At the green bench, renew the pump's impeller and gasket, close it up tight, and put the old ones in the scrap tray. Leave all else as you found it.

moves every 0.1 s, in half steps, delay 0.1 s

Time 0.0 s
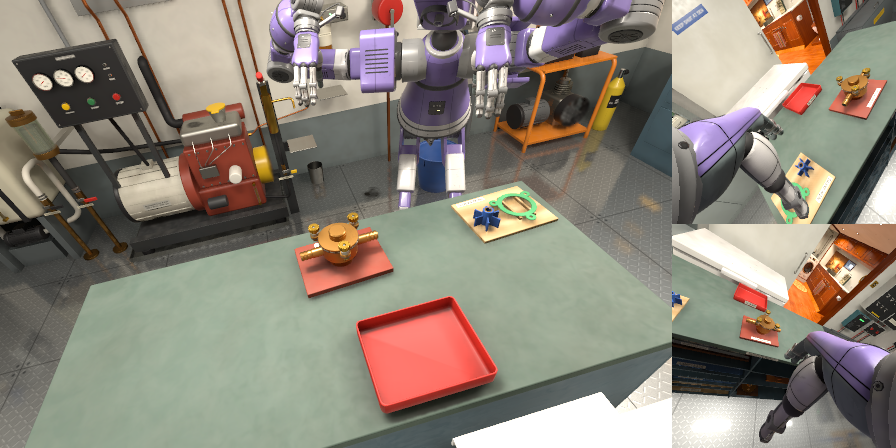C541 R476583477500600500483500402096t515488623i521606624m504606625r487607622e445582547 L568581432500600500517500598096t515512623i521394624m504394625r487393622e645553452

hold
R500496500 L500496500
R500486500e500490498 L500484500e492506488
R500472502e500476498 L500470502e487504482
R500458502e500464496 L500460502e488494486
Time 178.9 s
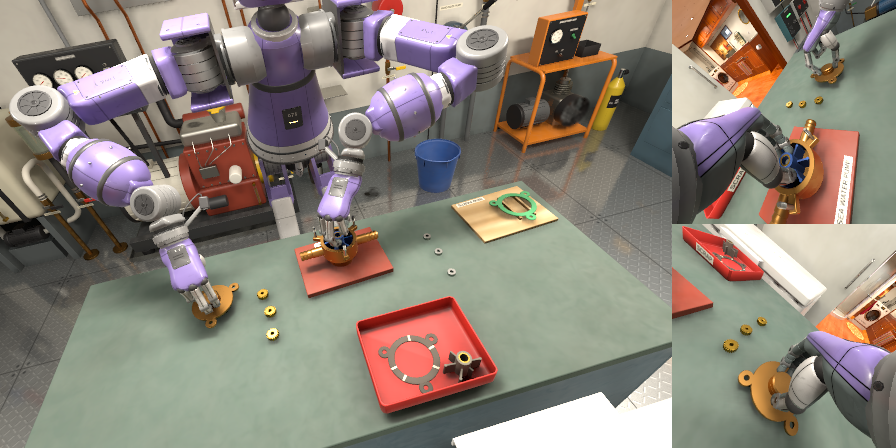C541 R415641359500600501544500410030t515524624i524569625m506570625r490543556e346557414 L485628385502600495546503589021t515474625i525439626m506439626r490457556e565560432

L500450500t500503499i500497499m500498499
L500444500t500506500i500491500m500491499r500502504
L500456500t500503500i499492500m500492500r500501505
L500474500t500500501r500501505
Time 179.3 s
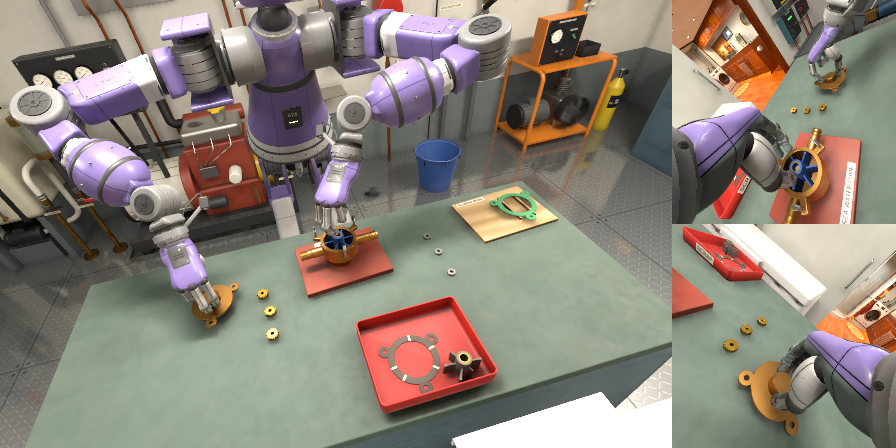C541 R415641359500600501544500410030t515524624i524569625m506570625r490543556e346557414 L485618385501600495546504589032t515479624i524431626m506431625r490458559e566554433

Lt500498500r500501506
hold
Lr500501504
hold
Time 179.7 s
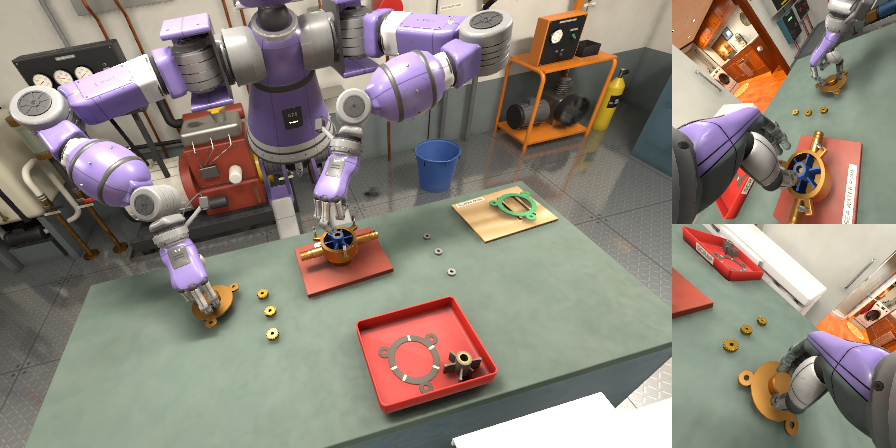C541 R415641359500600501544500410030t515524624i524569625m506570625r490543556e346557414 L485617386502600495546504589032t515477624i524430625m506430625r490460565e566553433

Lt500504501i500495502m500498501r500501502
Lt500515502i500483503m500489502r500502514
Lt500527501i498476501m499476502r499493538
Lt500530498i497472497m498470500r497456553
Lt500522497i498480496m498475498r498438542
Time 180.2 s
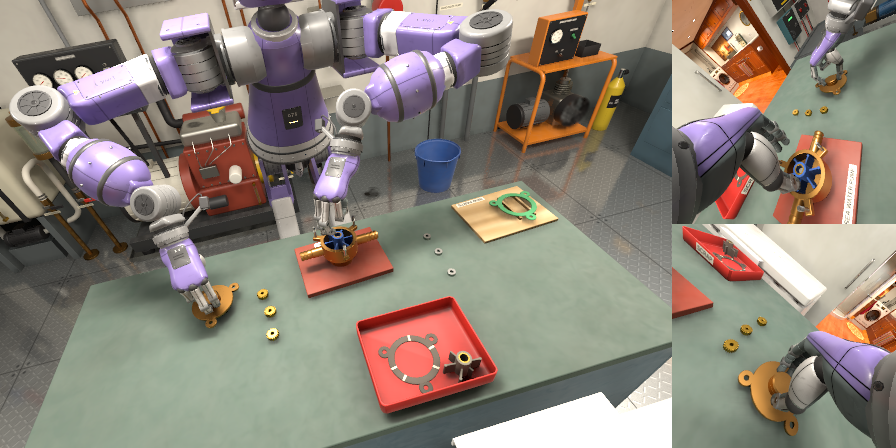C541 R415641359500600501544500410030t515524624i524569625m506570625r490543556e346557414 L485617386501600495546504589070t515496626i523410628m506413628r489460593e566553433

Lr499447518
Lr500472501
Lr500487497
L502500500
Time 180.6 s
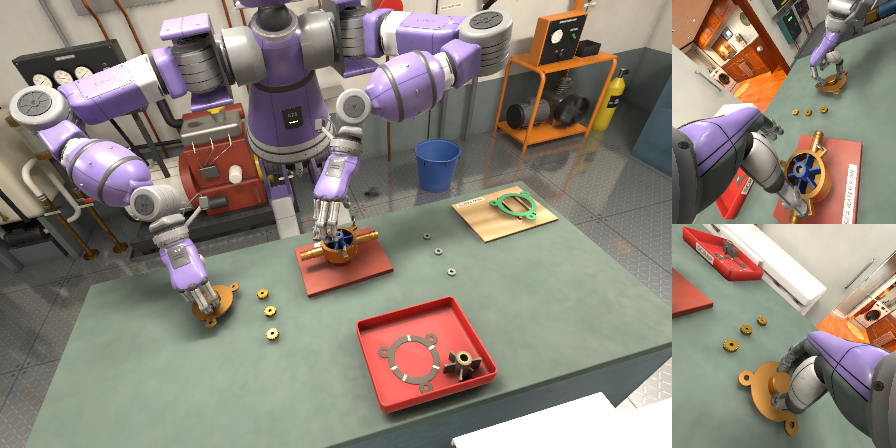C541 R415641359500600501544500410030t515524624i524569625m506570625r490543556e346557414 L485617386501600495546504589096t515512623i521394624m504394625r488399623e566553433

L510498502500502500500r500496499
L522496507500504500500e517486521
L547494516500510500500
L573494524502514500500
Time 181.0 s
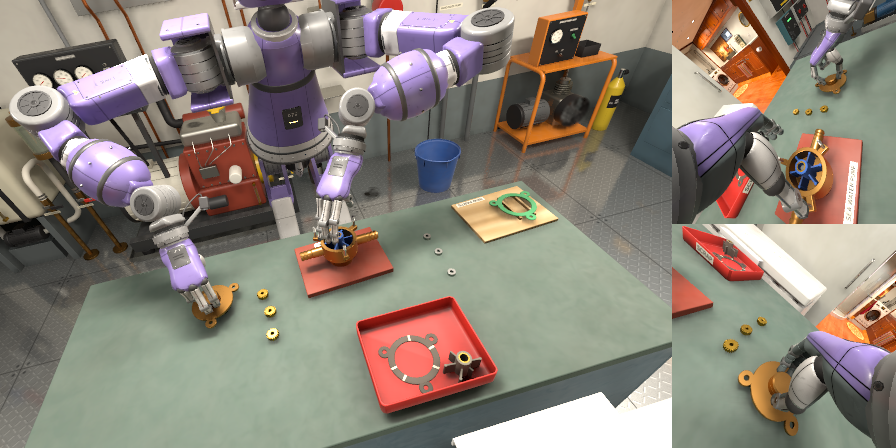C541 R415641359500600501544500410030t515524624i524569625m506570625r490543556e346557414 L487616386502600495547504588096t515512623i521394624m504394625r488393622e568552435

L595496531502518498500
L605500534502520498500
L607500536502522500500e540484617
L609500536504522500500
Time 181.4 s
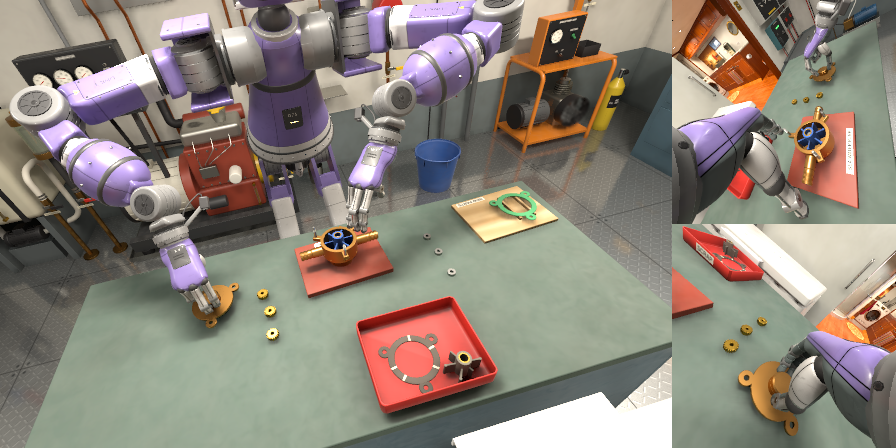C541 R415641359500600501544500410030t515524624i524569625m506570625r490543556e346557414 L509616393502600496559502581096t515512623i521394624m504394625r488393622e581548461

L611500534502522500500
L611502534502522500500
L609500534502522500500
L607498536502524500500
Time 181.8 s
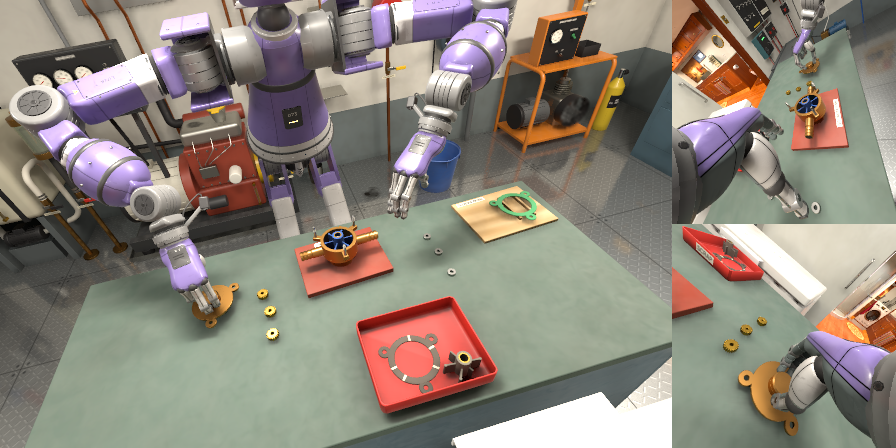C541 R415641359500600501544500410030t515524624i524569625m506570625r490543556e346557414 L529616399501600497569502572096t515512623i521394624m504394625r488393622e584549478

L607500536502524500500
L607500534502524498500
L607500534504522498500
L609500534502522498500
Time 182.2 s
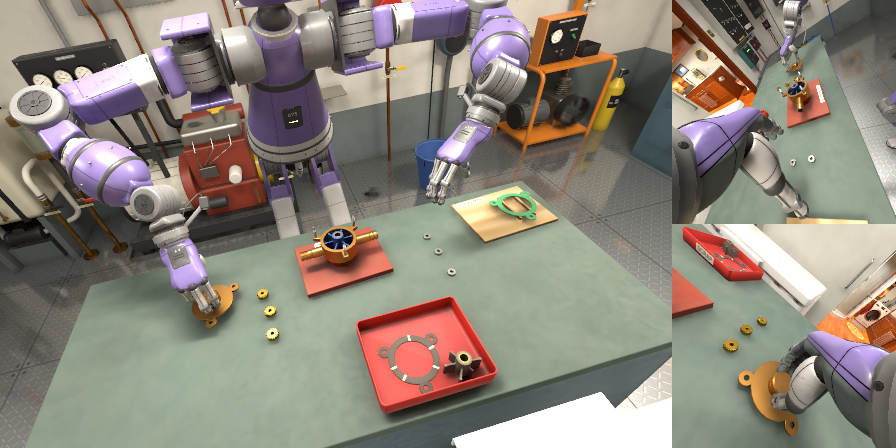C541 R415641359500600501544500410030t515524624i524569625m506570625r490543556e346557414 L555615408500600497582501558096t515512623i521394624m504394625r488393622e583552492

L607502534502522500500
L611502536502524500500
L607502534504524498500
L605506532504522498500
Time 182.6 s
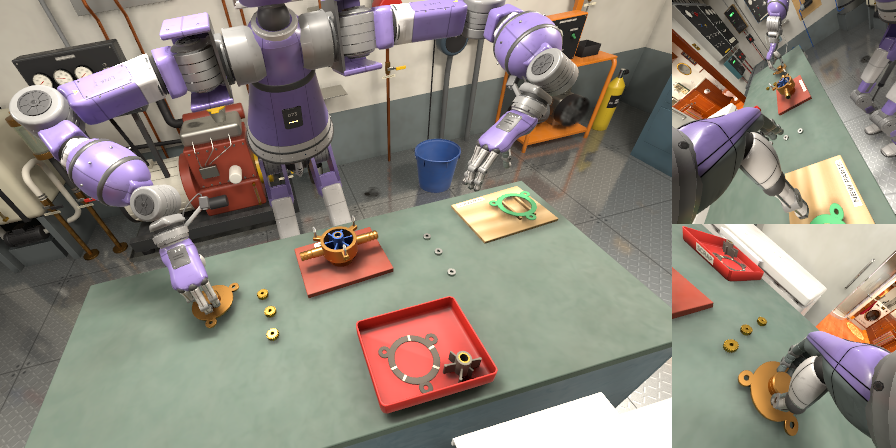C541 R415641359500600501544500410030t515524624i524569625m506570625r490543556e346557414 L579616415499600498590501544096t515512623i521394624m504394625r488393622e583553491

L587522525502518498500e505494460
L569542520502514498500e503496458
L542560511502508498500e503508456
L522572507502504498500
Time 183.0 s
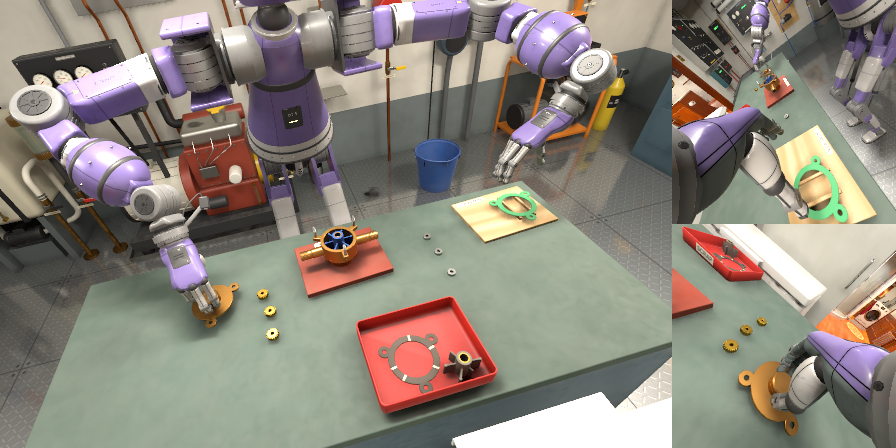C541 R415641359500600501544500410030t515524624i524569625m506570625r490543556e346557414 L594620420499600499594501534096t515512623i521394624m504394625r488393622e584552485

L506560502
L500542500
L500520500
hold
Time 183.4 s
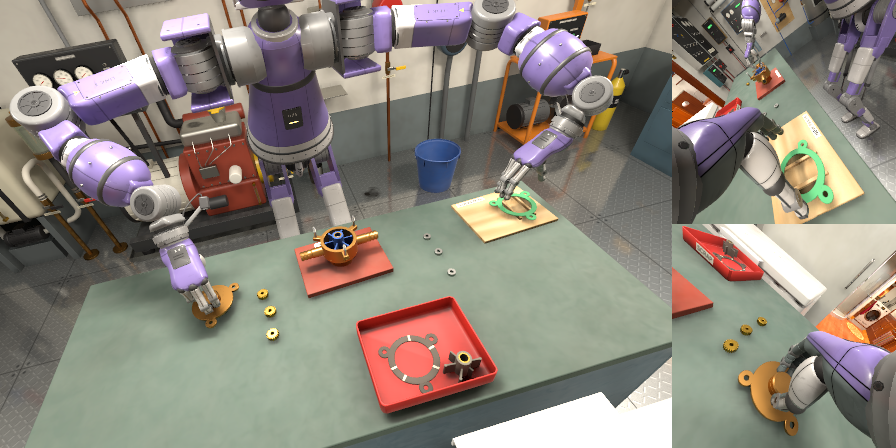C541 R415641359500600501544500410030t515524624i524569625m506570625r490543556e346557414 L597632421500600500595500532096t515512623i521394624m504394625r488393622e584555479

L500500500
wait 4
L500506500
L500514502500502500500
L500526502
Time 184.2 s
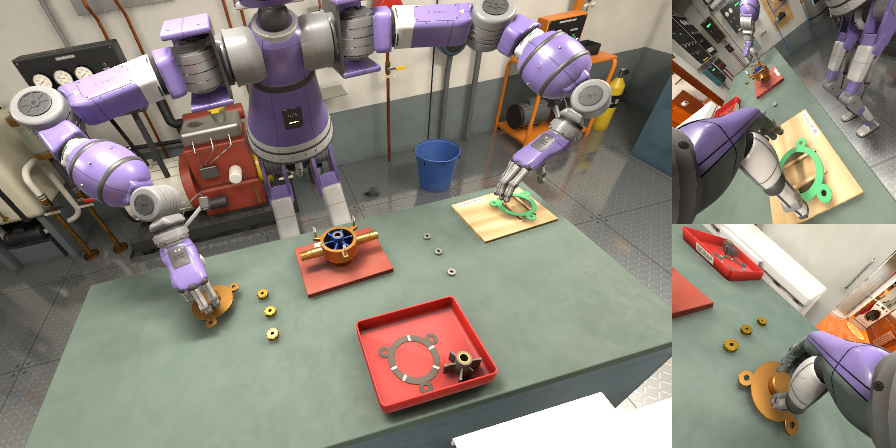C541 R415641359500600501544500410030t515524624i524569625m506570625r490543556e346557414 L597633421500600500595500532096t515512623i521394624m504394625r488393622e584556479

L500536500
L500540500
L500538500
L500532500
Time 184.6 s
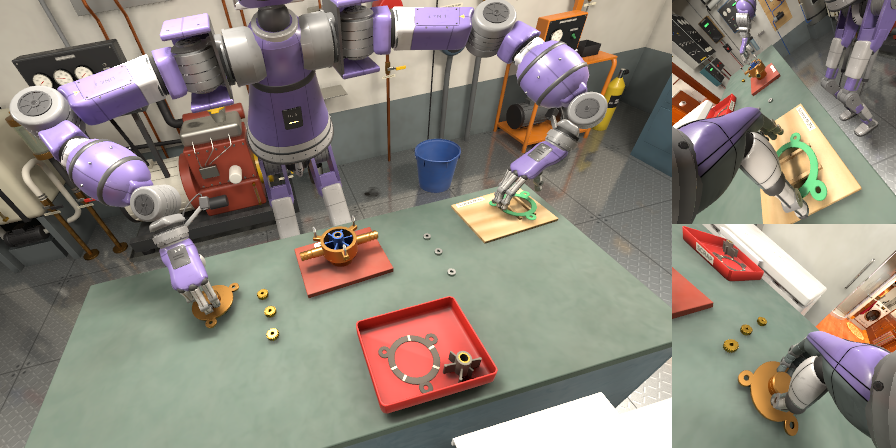C541 R415641359500600501544500410030t515524624i524569625m506570625r490543556e346557414 L597640421500600500595500532096t515512623i521394624m504394625r488393622e583558476

L500524500
L500514500
hold
hold
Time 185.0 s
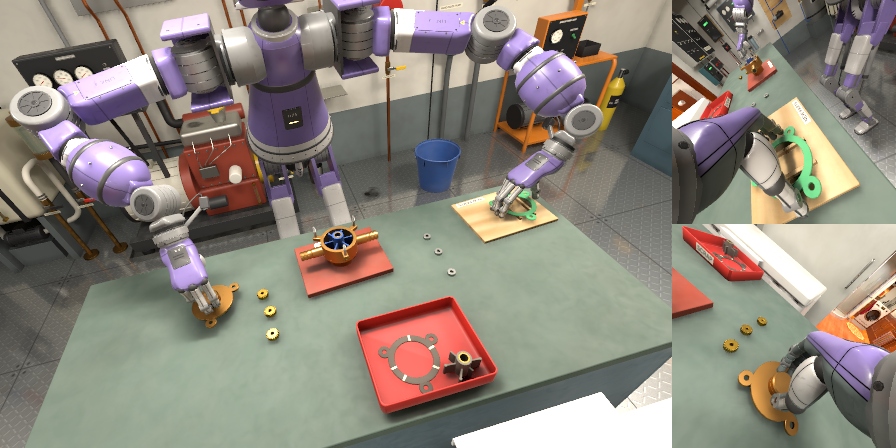C541 R415641359500600501544500410030t515524624i524569625m506570625r490543556e346557414 L597646421500600500595500532096t515512623i521394624m504394625r488393622e583561473

Lt500492502i500503501m500503500r500503500
L500500500500498500500t500490501i500505501m500505500r500505500
Lt500491501m500505500r500505500
L500500502500500500500t500494500i500506500m500505500r500505500
Lt500494500i500505500m500505500r500505500
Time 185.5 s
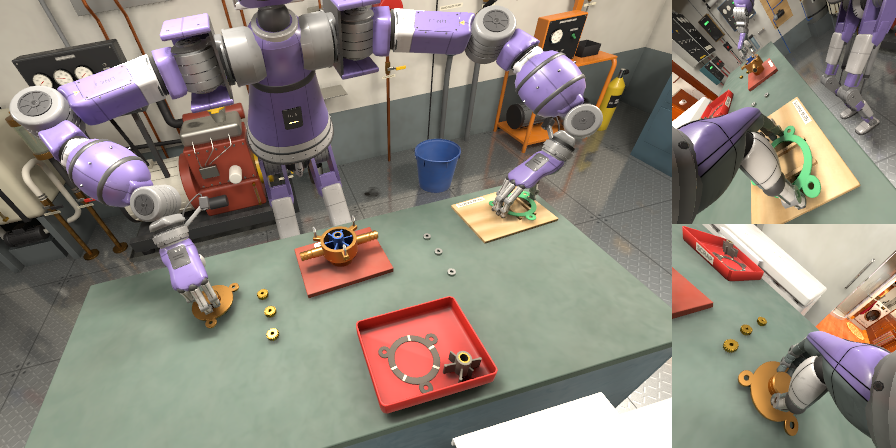C541 R415641359500600501544500410030t515524624i524569625m506570625r490543556e346557414 L597646421500600500595500532089t515503624i521399625m504398625r488398622e583561474

Lt500497500i500506500m500505500r500505500
L500500500i500502500m500501500r500505500
Lt500493501i500504501m500501500r500505500
Lt500488501i499506501m500502500
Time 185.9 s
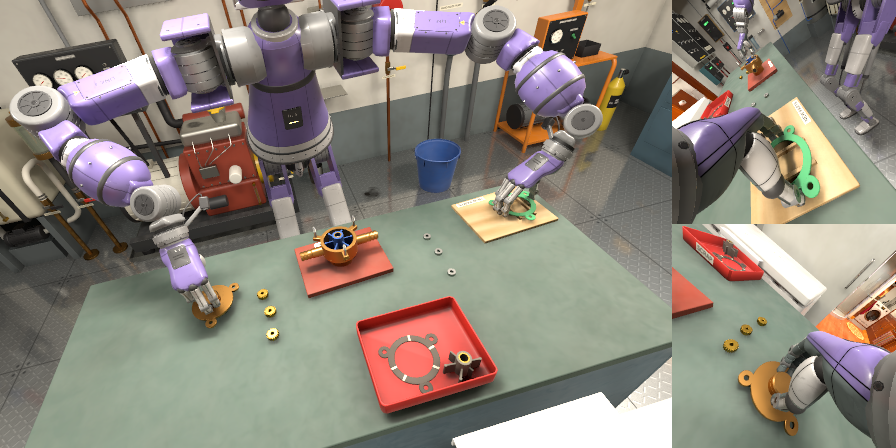C541 R415641359500600501544500410030t515524624i524569625m506570625r490543556e346557414 L597646421500600500595500532085t515502624i521402625m504401625r488404622e583561474

Lr500501500
Lt500488501m500503501r500501500
Li500506501
L500498500r500502500
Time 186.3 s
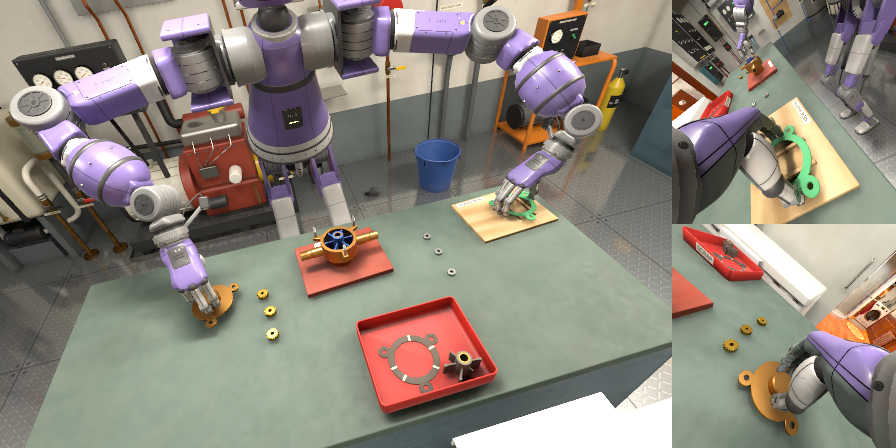C541 R415641359500600501544500410030t515524624i524569625m506570625r490543556e346557414 L597646421500600500595500532084t515501624i521403625m504401625r488405621e583561474

L500496500m500503500
L500484500
L500470500
L500454500
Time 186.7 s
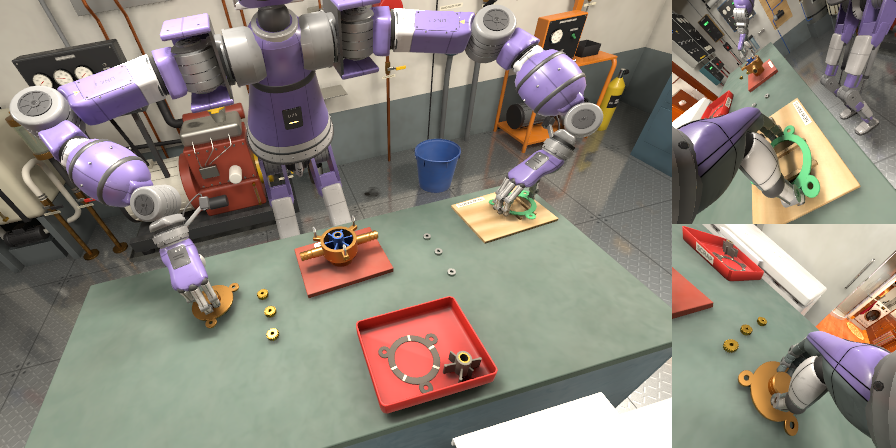C541 R415641359500600501544500410030t515524624i524569625m506570625r490543556e346557414 L597643421500600500595500532084t515501624i521403625m504401625r487405621e583559476

L500442500
L500434500
L500432500
L496436500
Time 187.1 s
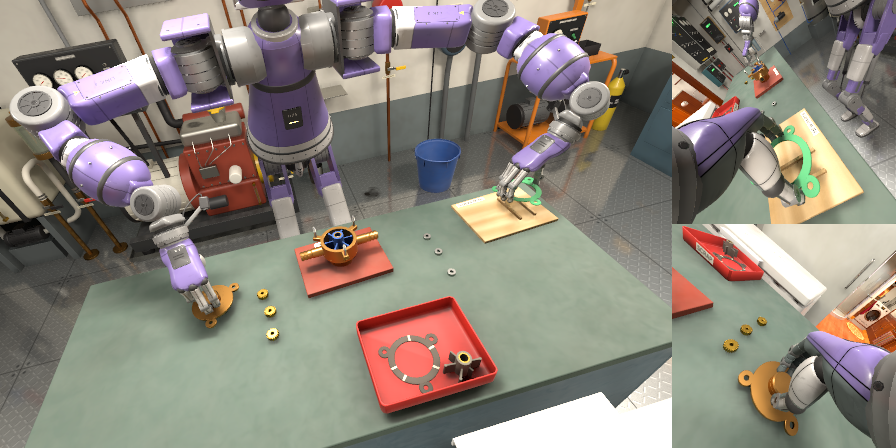C541 R415641359500600501544500410030t515524624i524569625m506570625r490543556e346557414 L597632421500600500595500532084t515501624i521403625m504401625r487405621e584556480

L490438498
L474450491t499489501
L451462484
L427480478
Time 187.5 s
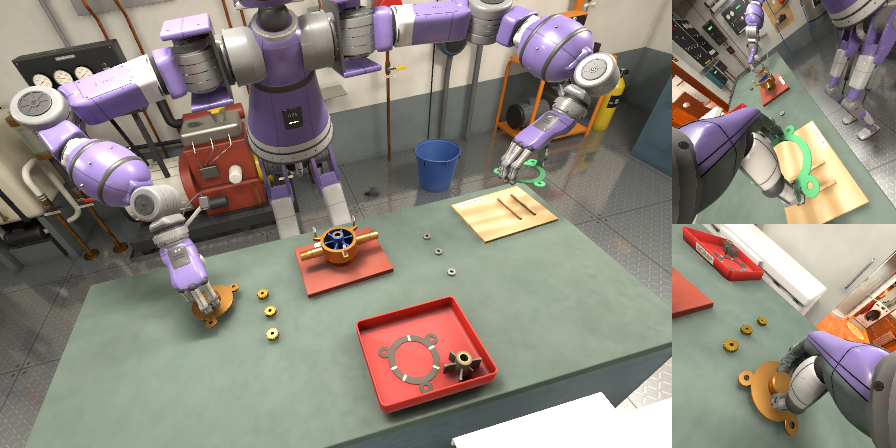C541 R415641359500600501544500410030t515524624i524569625m506570625r490543556e346557414 L594620420500600500595500532084t515501624i521403625m504401625r487405621e584553485

L407490473
L397498469
L395500468
L393500466
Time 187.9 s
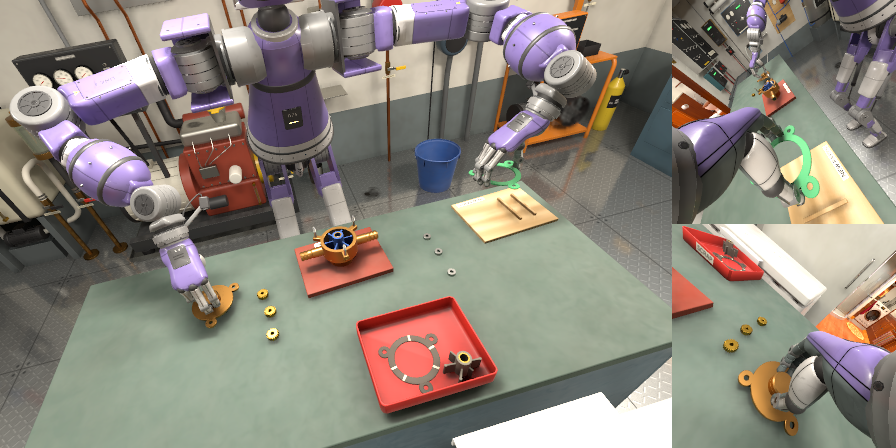C541 R415641359500600501544500410030t515524624i524569625m506570625r490543556e346557414 L574617414501600500595499532084t515501624i521403625m504401625r487405621e584553487

L393500468
L391500468e501494466
L393500468e501488458
L393498468
